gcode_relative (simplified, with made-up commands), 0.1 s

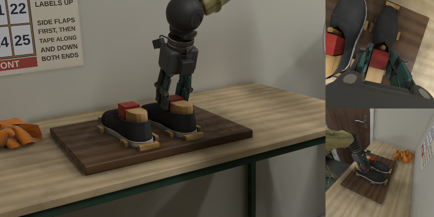R 679 15 104, 35 -7 -94, -20 -98 0, 44. Camera -215 736 392, 76 -59 -26, -62 -78 -5

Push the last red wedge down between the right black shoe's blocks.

G91 G1 X0.0 Y0.0 Z0.0 A0.0 B0.0 C0.0 S77.2
